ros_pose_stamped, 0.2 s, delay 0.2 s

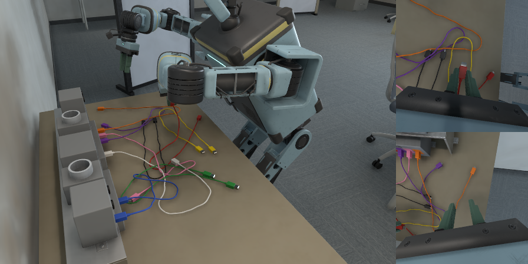R 448 -364 190, 28 11 -95, 33 -94 -1, 32. L 316 -121 109, -6 -44 -89, -99 11 1, 16. Base. Camera 677 968 680, -34 -78 -53, -91 40 0
right_pose: {position: {x: 0.4482, y: -0.3637, z: 0.1896}, orientation: {x: -0.974, y: -0.167, z: -0.149, w: 0.029}}
right_gripper: {position: 0.0317}
left_pose: {position: {x: 0.3161, y: -0.1207, z: 0.1093}, orientation: {x: 0.651, y: -0.724, z: 0.150, w: 0.174}}
left_gripper: {position: 0.0157}
base: {forward: 0.0000, left: 0.0000, turn_left: 0.000}

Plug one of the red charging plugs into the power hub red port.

right_pose: {position: {x: 0.4483, y: -0.3636, z: 0.1899}, orientation: {x: -0.974, y: -0.167, z: -0.149, w: 0.029}}
left_pose: {position: {x: 0.3894, y: -0.0915, z: 0.1211}, orientation: {x: 0.812, y: -0.537, z: 0.188, w: 0.131}}
left_gripper: {position: 0.0077}
